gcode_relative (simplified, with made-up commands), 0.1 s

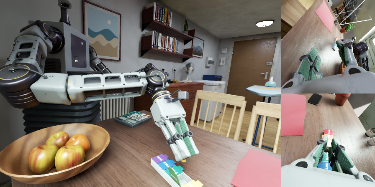R 642 -594 92, 31 -67 -68, -91 -41 0, 13. L 645 -172 186, 25 -85 -46, -2 -48 88, 60. Camera 524 -910 291, 0 99 -17, 100 1 4

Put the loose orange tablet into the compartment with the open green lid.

T1 G91 G1 X-1.1 Y-3.1 Z-5.3 A0.0 B0.0 C0.0 S10.9
